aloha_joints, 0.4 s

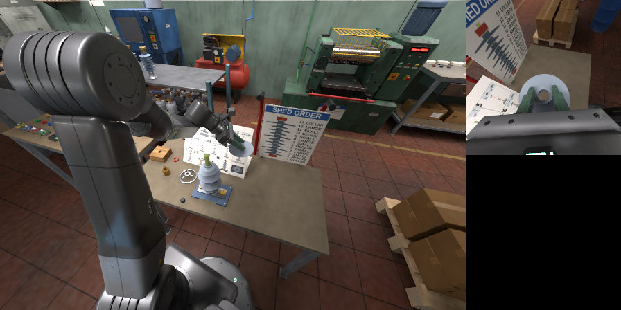R joints 68 32 94 -54 60 -67, 70 -542 321, -61 -36 -71, -51 86 0, 35. Torso joints 459. Base. Head -62 45. Camera -132 -74 763, 33 -63 -71, -89 -46 0
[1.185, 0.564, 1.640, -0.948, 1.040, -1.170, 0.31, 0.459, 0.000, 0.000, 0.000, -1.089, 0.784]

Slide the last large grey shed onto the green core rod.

[0.957, 0.447, 1.669, -0.840, 1.248, -1.122, 0.23, 0.459, 0.000, 0.000, 0.000, -1.088, 0.784]
